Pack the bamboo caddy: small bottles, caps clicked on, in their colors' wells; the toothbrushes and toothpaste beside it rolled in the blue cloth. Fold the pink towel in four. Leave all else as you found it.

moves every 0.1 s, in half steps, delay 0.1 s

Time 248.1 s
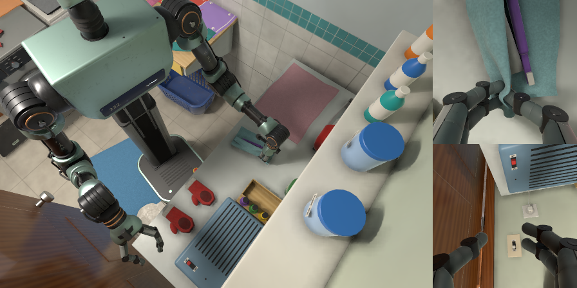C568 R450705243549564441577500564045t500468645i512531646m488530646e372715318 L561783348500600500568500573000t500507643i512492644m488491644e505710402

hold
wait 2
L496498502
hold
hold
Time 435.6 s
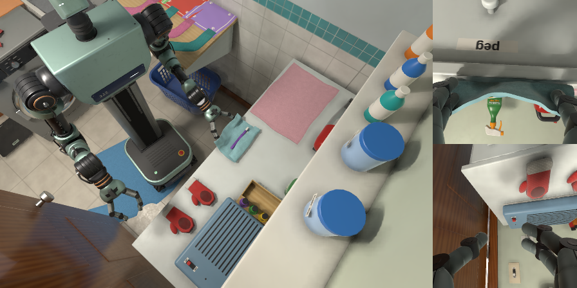C568 R420742278549564441577500564045t500468645i512531646m488530646e343752353 L515787383566551445564500577125t500572645i512430647m488429646e430743479

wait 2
L504496498
L509494495
L513492490502500501500
L516490487
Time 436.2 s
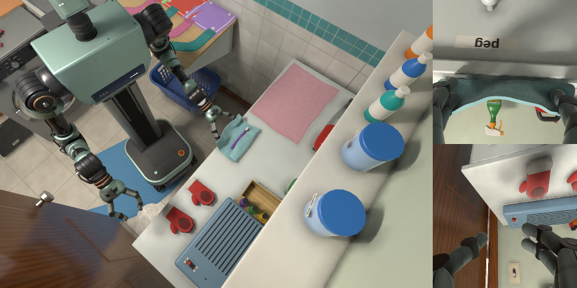C568 R420742278549564441577500564045t500468645i512531646m488530646e343752353 L516786383566552445564500577125t500572645i512430647m488429646e431743478

L517488486503500503500
L517488486
L517486486503500503500
L516486487502500504500
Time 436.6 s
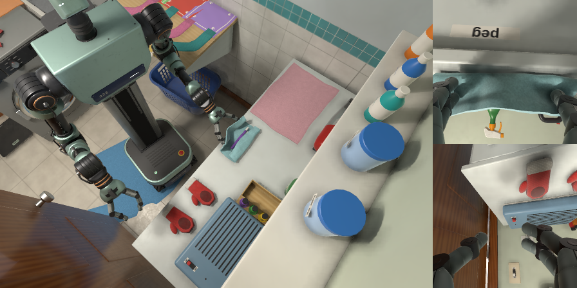C568 R420742278549564441577500564045t500468645i512531646m488530646e343752353 L520784379565554446564500577125t500572645i512430647m488429646e435745475

L519484487503500505500
L520486485505500504500
L518488484505500504500
L518490484505500507500
